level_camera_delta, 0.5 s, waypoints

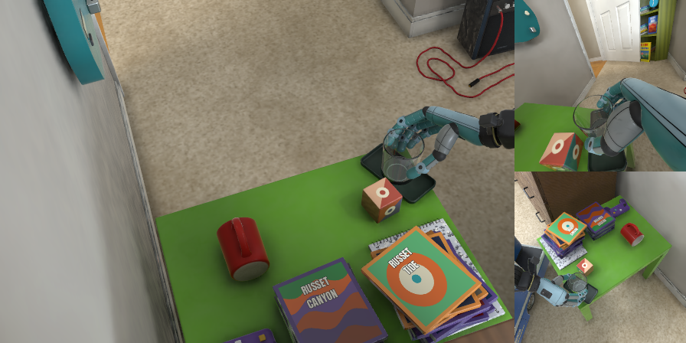R 219 934 723, -72 65 -25, -33 0 94, 68, tips 18 12 148, 25 97 149, 5 98 149, -15 92 144, -33 93 130. Camera 1448, -6 80 60, 100 8 0

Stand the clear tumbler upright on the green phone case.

R500508500500500500486t501528496i499484498m500491498r500497500
